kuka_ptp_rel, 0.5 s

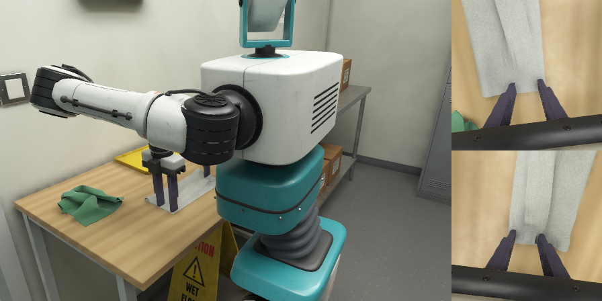R joints 79 54 -98 125 74 -80 -15, 351 -207 15, 1 0 -100, 100 -5 1, 44. L joints 98 12 -117 106 91 -63 -1, 366 19 15, 0 0 -100, -100 5 0, 44. Torso joints 399. Base. Camera -230 632 536, 49 -78 -38, -85 -53 -1

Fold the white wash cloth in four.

R: PTP_REL {A1 0.25, A2 0.21, A3 0.21, A4 0.57, A5 0.25, A6 -0.36, A7 0.27}
R: GRIP(43.7)
L: PTP_REL {A1 0.14, A2 0.24, A3 -0.04, A4 0.73, A5 -0.25, A6 0.04, A7 0.52}
L: GRIP(44.1)
